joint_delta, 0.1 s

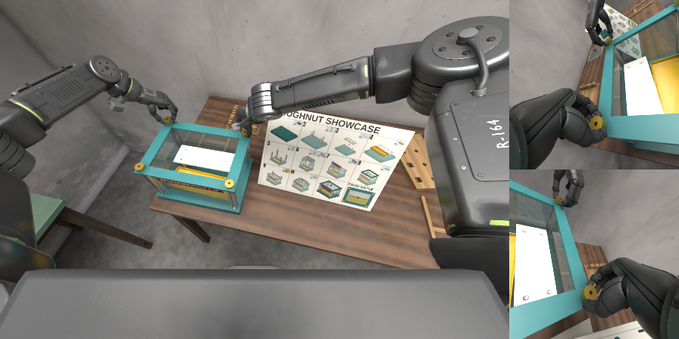R joints 101 16 -120 96 60 -43 72, 546 30 210, -2 0 -100, 89 46 -1, 17, tips 12 24 104, 20 55 105, 5 53 105, -8 34 50, -18 33 45. L joints 79 50 -88 63 119 -62 -63, 603 297 209, -1 2 -100, -40 92 2, 18, tips 14 -24 105, 20 -55 105, 5 -55 105, -8 -33 50, -18 -33 45. Torso joints 794. Base. Head 0 58. Camera 123 1 669, 52 0 -85, 0 -100 0

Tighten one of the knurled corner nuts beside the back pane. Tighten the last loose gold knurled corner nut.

R482426530475483262810486t502514496i498492498m500494498r500501498l500501499 L492425532357539350280485t499486496i498509497m500506498r500500499l500500499 T501 B500500500
